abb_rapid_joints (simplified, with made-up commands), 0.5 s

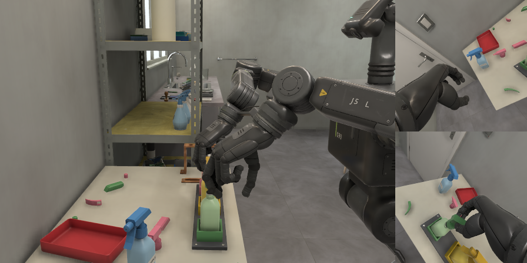R joints 106 17 -98 104 67 -67 70, 467 56 222, 0 0 -100, 91 41 0, 13, tips 15 32 124, 23 59 125, 6 60 125, -10 42 56, -22 42 51. L joints 139 77 -121 121 81 -71 45, 430 337 291, 0 0 -100, -100 0 0, 37, tips 14 -21 124, 23 -72 125, 7 -73 126, -10 -40 66, -21 -39 60. Torso joints 298. Base. Camera 484 918 564, 2 -96 -26, -100 -2 0
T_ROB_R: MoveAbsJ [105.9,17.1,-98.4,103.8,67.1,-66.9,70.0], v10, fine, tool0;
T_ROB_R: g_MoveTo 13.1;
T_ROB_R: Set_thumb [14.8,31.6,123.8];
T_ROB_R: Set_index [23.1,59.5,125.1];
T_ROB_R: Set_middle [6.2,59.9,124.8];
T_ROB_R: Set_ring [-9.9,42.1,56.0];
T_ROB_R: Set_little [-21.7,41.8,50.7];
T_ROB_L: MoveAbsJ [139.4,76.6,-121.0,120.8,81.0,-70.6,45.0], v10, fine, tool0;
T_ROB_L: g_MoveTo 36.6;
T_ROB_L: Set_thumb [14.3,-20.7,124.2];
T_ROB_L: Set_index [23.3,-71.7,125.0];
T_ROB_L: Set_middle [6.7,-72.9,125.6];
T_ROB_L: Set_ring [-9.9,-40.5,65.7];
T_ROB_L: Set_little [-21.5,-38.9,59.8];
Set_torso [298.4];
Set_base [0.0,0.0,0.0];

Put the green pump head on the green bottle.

T_ROB_R: MoveAbsJ [105.1,17.2,-98.9,104.3,65.4,-66.1,70.0], v10, fine, tool0;
T_ROB_R: g_MoveTo 0.0;
T_ROB_R: Set_thumb [16.9,47.0,119.0];
T_ROB_R: Set_index [22.3,52.2,122.7];
T_ROB_R: Set_middle [5.4,53.7,122.7];
T_ROB_R: Set_ring [-10.0,42.3,55.8];
T_ROB_R: Set_little [-21.1,40.9,51.3];
T_ROB_L: Set_thumb [14.0,-20.4,124.2];
T_ROB_L: Set_index [23.3,-71.8,124.9];
T_ROB_L: Set_middle [6.7,-72.1,125.6];
T_ROB_L: Set_ring [-10.0,-40.2,65.6];
T_ROB_L: Set_little [-21.2,-39.0,59.8];
Set_base [0.1,-0.2,0.0];
